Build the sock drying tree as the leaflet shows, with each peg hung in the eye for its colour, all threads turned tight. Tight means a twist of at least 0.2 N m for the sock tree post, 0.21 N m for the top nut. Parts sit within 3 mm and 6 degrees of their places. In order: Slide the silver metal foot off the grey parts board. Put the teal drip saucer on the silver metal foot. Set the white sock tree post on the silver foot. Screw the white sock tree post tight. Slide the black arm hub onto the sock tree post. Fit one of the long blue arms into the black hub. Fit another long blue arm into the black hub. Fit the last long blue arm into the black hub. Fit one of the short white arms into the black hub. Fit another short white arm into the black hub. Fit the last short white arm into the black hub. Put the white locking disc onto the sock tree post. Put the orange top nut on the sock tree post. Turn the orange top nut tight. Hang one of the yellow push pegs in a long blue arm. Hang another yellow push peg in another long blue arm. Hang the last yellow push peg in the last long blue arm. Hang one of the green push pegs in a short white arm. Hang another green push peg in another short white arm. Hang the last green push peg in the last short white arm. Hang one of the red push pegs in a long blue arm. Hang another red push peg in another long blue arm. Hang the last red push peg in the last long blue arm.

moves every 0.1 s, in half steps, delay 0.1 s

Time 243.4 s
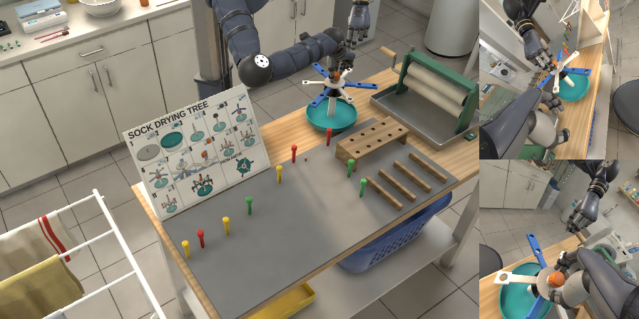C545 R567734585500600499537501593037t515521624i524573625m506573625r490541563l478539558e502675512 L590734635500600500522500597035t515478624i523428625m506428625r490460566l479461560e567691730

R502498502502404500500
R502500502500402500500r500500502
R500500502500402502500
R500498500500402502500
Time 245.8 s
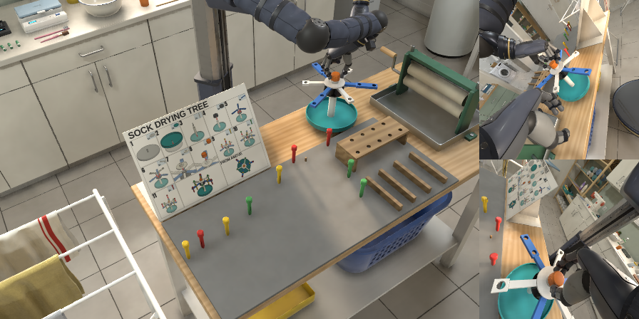C545 R568734585500600500405500530023t515528624i524567625m506566625r491541562l479539556e534668531 L590734635500600500522500597035t515478624i523428625m506428625r490460566l479461560e567691730

R498500498500598500500l500500498
R500500500500598500500r500500497l500500498e433508442
R500500500500598500500
R498500498500600498500t503517495r500501498l500501498
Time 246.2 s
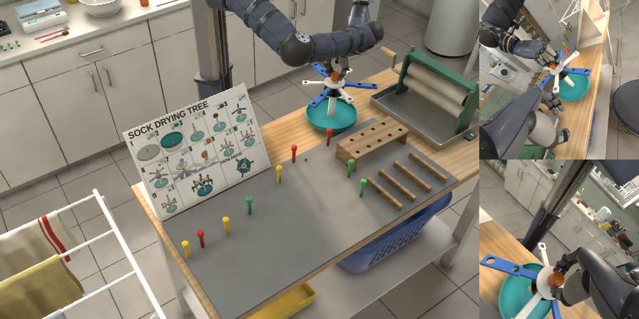C545 R568734584499600499449501586023t514528624i524566625m506566625r490540559l479539553e520670520 L590734635500600500522500597035t515478624i523428625m506428625r490460566l479461560e567691730

R498500498500600498500
R498500498500598500500e429490458
R500500498500594500500r500501499l500501499
R498500500500588498500e442508479
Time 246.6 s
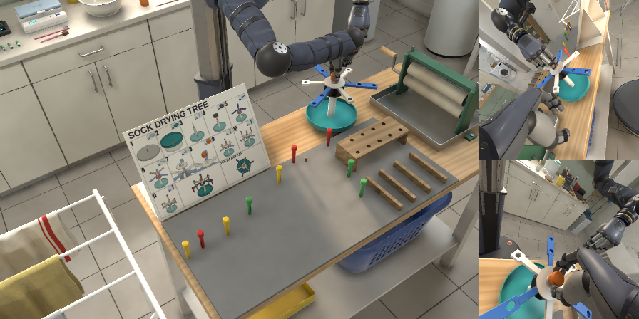C545 R568734584499600499520501598023t514528624i524566625m506566625r490541557l479540552e506669511 L590734635500600500522500597035t515478624i523428625m506428625r490460566l479461560e567691730

R498500500500586498500e434550496
R498500502500588500500t503517495r499501499l500501499e428588518
R498500500500592500500e437596535
R498500500498598500500
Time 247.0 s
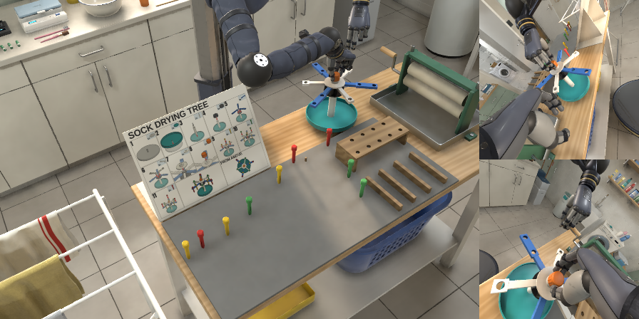C545 R567734585499600500575500566023t514528624i524566625m506566625r490542556l478542551e492683513 L590734635500600500522500597035t515478624i523428625m506428625r490460566l479461560e567691730

R498502500498600500500
R500502500498600500500
R500500500498596500500
R500500500498590500500
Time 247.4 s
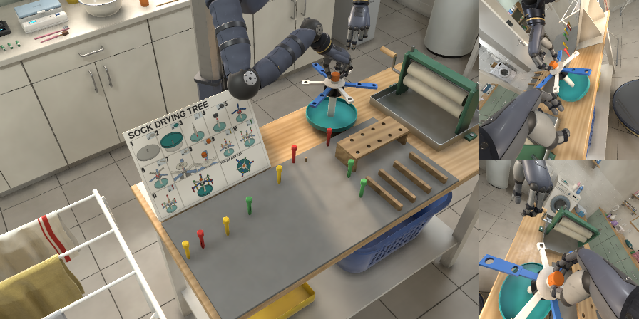C545 R568734585500600501600500500023t514528624i524566625m506566625r489543556l478542551e490699526 L590734635500600500522500597035t515478624i523428625m506428625r490460566l479461560e567691730

R500500500498566502500
R498500500496532502500
hold
hold
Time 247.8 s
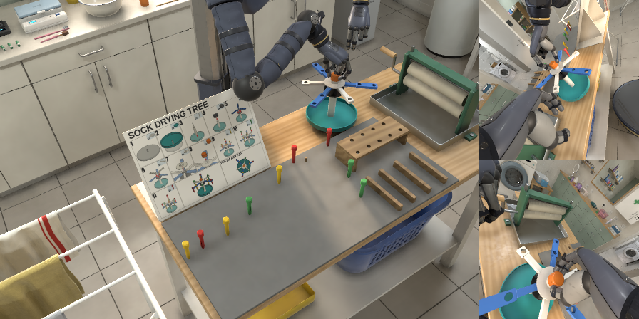C545 R568734585500600500593500462023t514528624i524566625m506566625r489543556l478542551e493705534 L590734635500600500522500597035t515478624i523428625m506428625r490460566l479461560e567691730

R498500500500500502500
hold
hold
Rt503513497i498492498m500495498
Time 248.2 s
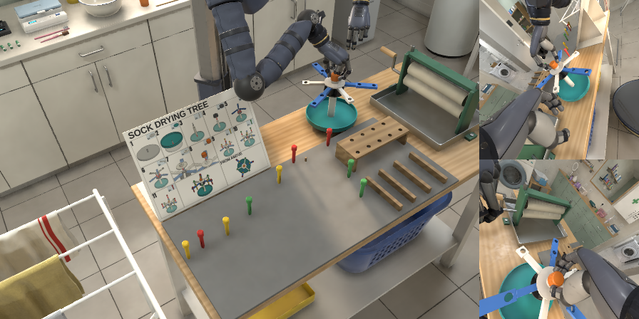C545 R568734585500600500593500462023t515528624i524566625m506566625r489543556l478542551e493705534 L590734635500600500522500597035t515478624i523428625m506428625r490460566l479461560e567691730

R498498500500498500500t501504499i499497499m500498499
R498498500500496500500t500499500i500501500m500501500
R498500500500488500500t500498500i500502500m500502500
R498500500500456500500t500497500i500503500m500503500e486468455
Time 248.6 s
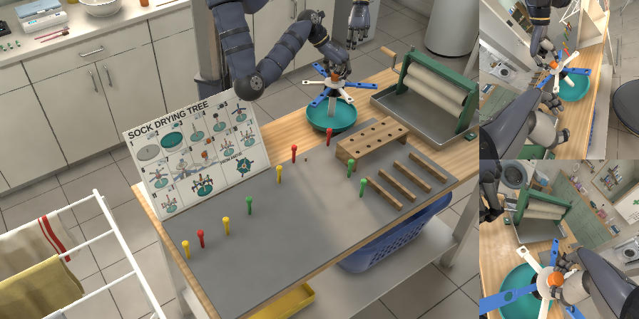C545 R567734585500600500594500465026t515527624i524568626m506568625r489543556l478542551e493705533 L590734635500600500522500597035t515478624i523428625m506428625r490460566l479461560e567691730

R498500500500422500500t500496500i500504500m500504500
R498500500500402500500t500495500i500505500m500505500r500500503l501498504
R498500500502394498500i500503500m500504500r500499504l500499503
R500500500502396500500t500497500m500502500r500498507l501498506
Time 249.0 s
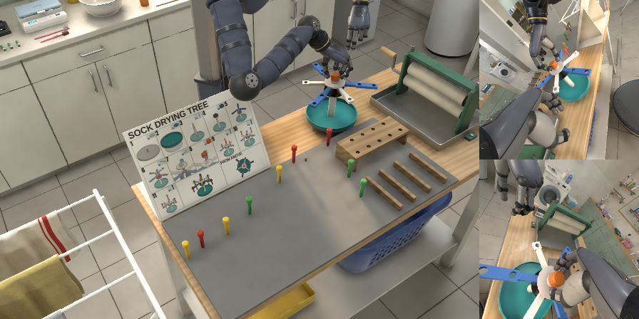C545 R567734585500600498598501522035t515522624i524573626m506573625r490542557l478541552e489691518 L590734635500600500522500597035t515478624i523428625m506428625r490460566l479461560e567691730

R502498500502402500500r500499504e530420452
R504498500504408500500r500501504l500499502
R504498498504412500500r500500502l500500502
R502498498502410500500r500500502
